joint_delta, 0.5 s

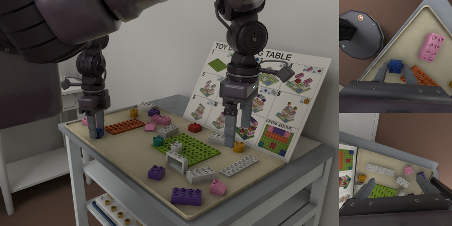R joints 117 43 -124 106 -71 15 38, 475 -215 135, 0 0 -100, -93 -37 0, 110. L joints 100 56 -123 127 -66 -11 -77, 345 221 26, 0 0 -100, 81 59 1, 42. Torso joints 685. Base. Camera -60 -610 422, 60 72 -35, 77 -64 0

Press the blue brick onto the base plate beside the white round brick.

R501500501501498501500429 L500501500501499500501458 B500500500
